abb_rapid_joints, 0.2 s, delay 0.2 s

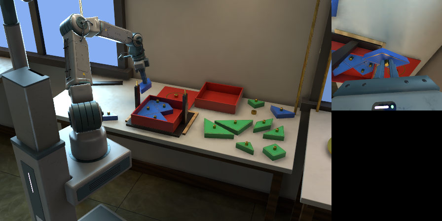R joints -60 44 -55 95 30 55 49, 584 176 136, 14 -17 -98, 77 64 0, 13. Torso joints 418. Base. Camera -656 -989 939, 67 55 -50, 64 -77 0
MoveAbsJ [-60.1,44.2,-55.5,94.6,29.6,54.6,49.1], vmax, fine, tool0;
g_MoveTo 12.9;
Set_torso [418.5];
Set_base [0.0,0.0,0.0];

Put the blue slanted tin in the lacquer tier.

MoveAbsJ [-53.0,35.1,-56.9,105.8,26.9,47.6,32.2], vmax, fine, tool0;
g_MoveTo 0.0;
